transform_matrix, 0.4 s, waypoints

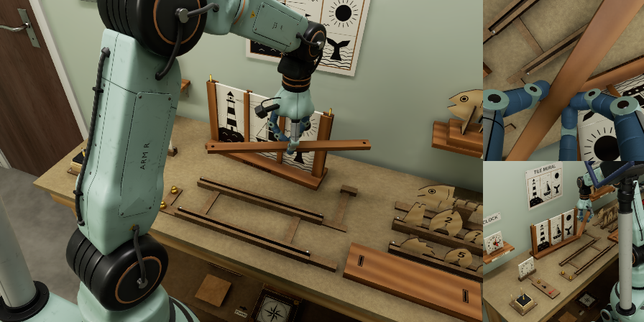R 406 -141 216, -5 1 -100, 89 45 -4, 19, tips 0 -24 147, 7 12 142, -7 12 142. Base. Camera -248 -314 754, 68 31 -66, 40 -91 -1
matrix: -0.453 0.890 -0.049 0.406 0.891 0.454 0.007 -0.141 0.028 -0.041 -0.999 0.216; gripper: 0.019; thumb: 0.000 -0.024 0.147; index: 0.007 0.012 0.142; middle: -0.007 0.012 0.142
base: 0.000 0.000 0.000

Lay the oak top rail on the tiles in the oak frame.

matrix: 0.024 0.997 -0.075 0.460 1.000 -0.023 0.012 -0.060 0.010 -0.075 -0.997 0.271; gripper: 0.003; thumb: 0.000 -0.008 0.140; index: 0.005 0.003 0.139; middle: -0.005 0.003 0.139
